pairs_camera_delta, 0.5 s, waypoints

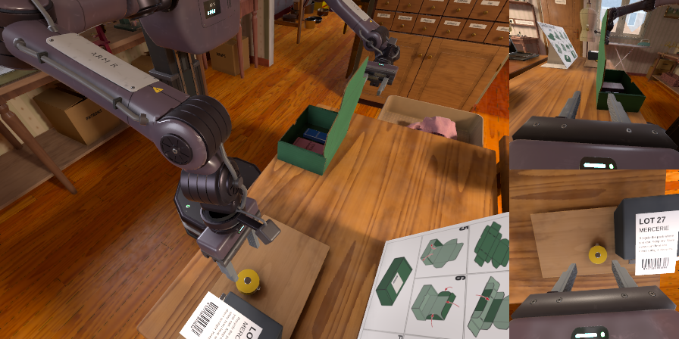R -22 170 487, 19 75 64, -52 62 -58, 66. L 387 -271 851, -51 74 -44, -85 -36 39, 51. Base. Camera 1324, -4 -70 -72

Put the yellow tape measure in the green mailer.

R: position x=+7 y=+59 z=+45 rotation rx=-0.1 ry=+0.0 rz=+0.0 | L: position x=+0 y=+0 z=+0 | base forward=+0 left=+0 turn_left=+0.0
